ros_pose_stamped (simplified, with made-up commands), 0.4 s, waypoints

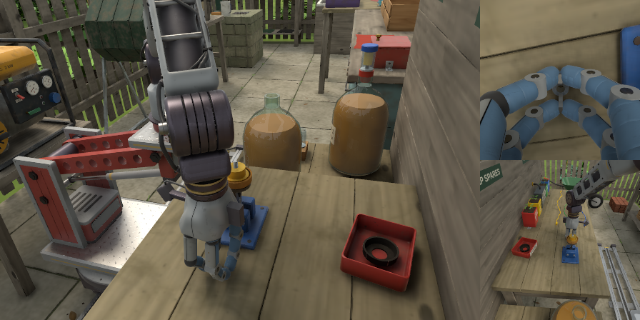R 633 -519 25, 0 0 -100, 17 99 0, 0, tips 18 -7 146, 18 8 146, -18 7 146, -18 -7 147. Base. Camera 804 -867 452, -28 81 -52, 95 30 -5
pose: {position: {x: 0.6331, y: -0.5185, z: 0.0255}, orientation: {x: 0.083, y: 0.997, z: -0.001, w: 0.003}}
gripper: {position: 0.0000}
thumb: {thumb_x: 0.0180, thumb_y: -0.0066, thumb_z: 0.1460}
index: {index_x: 0.0184, index_y: 0.0078, index_z: 0.1459}
middle: {middle_x: -0.0184, middle_y: 0.0075, middle_z: 0.1464}
ring: {ring_x: -0.0184, ring_y: -0.0069, ring_z: 0.1467}
base: {forward: 0.0000, left: 0.0000, turn_left: 0.000}

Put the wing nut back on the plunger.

pose: {position: {x: 0.6367, y: -0.4964, z: 0.0955}, orientation: {x: 0.083, y: 0.997, z: -0.002, w: 0.003}}
thumb: {thumb_x: 0.0180, thumb_y: 0.0058, thumb_z: 0.1396}
index: {index_x: 0.0184, index_y: -0.0102, index_z: 0.1369}
middle: {middle_x: -0.0184, middle_y: -0.0122, middle_z: 0.1356}
ring: {ring_x: -0.0184, ring_y: 0.0138, ring_z: 0.1358}
base: {forward: 0.0000, left: 0.0004, turn_left: 0.000}
